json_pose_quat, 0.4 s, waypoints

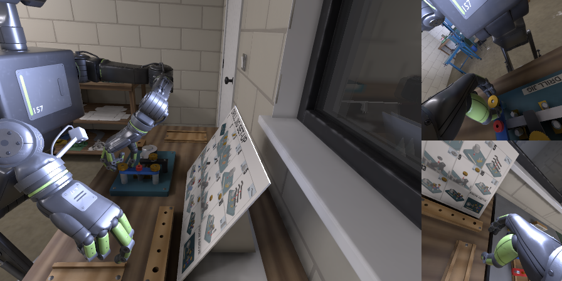R 504 -341 123, -1 0 -100, 100 0 -1, 50, tips 15 14 124, 24 79 125, 6 79 125, -10 41 66, -21 39 59. L 349 -35 84, -1 1 -100, 90 43 0, 32, tips 19 -23 124, 24 -71 125, 6 -71 125, -10 -41 66, -21 -39 59. Base. Camera 730 -586 478, -17 89 -43, 98 21 6
{"right": {"position": [0.504, -0.341, 0.123], "rotation": [0.003, -0.706, -0.709, 0.004], "gripper": 0.050, "thumb": [0.015, 0.014, 0.124], "index": [0.024, 0.079, 0.125], "middle": [0.006, 0.079, 0.125], "ring": [-0.010, 0.041, 0.066], "little": [-0.021, 0.039, 0.059]}, "left": {"position": [0.349, -0.035, 0.084], "rotation": [0.005, -0.536, -0.844, -0.003], "gripper": 0.032, "thumb": [0.019, -0.023, 0.124], "index": [0.024, -0.071, 0.125], "middle": [0.006, -0.071, 0.125], "ring": [-0.010, -0.041, 0.066], "little": [-0.021, -0.039, 0.059]}, "base": [0.000, 0.000, 0.000]}

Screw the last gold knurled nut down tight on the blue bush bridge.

{"right": {"thumb": [0.015, 0.013, 0.124], "middle": [0.006, 0.080, 0.125], "ring": [-0.010, 0.040, 0.065]}, "left": {"position": [0.349, -0.036, 0.084], "rotation": [0.005, -0.536, -0.844, -0.002], "gripper": 0.033, "thumb": [0.014, -0.023, 0.124]}}
